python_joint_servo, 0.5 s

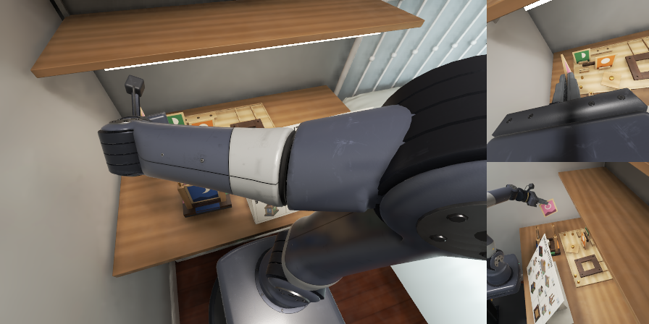R joints -52 1 105 119 -43 -99, 427 260 324, 85 13 -51, 13 -99 -3, 3. Torso joints 388. Base. Camera 11 133 655, 58 -17 -80, -28 -96 0
arm.servo_j([-0.915, 0.015, 1.826, 2.074, -0.748, -1.726])
arm.gripper.move(0.003)
torso.move(0.388)
base.move(0.000, 0.000, 0.000)

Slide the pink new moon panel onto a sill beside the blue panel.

arm.servo_j([-1.038, -0.164, 1.941, 2.333, -1.061, -1.771])
arm.gripper.move(0.000)
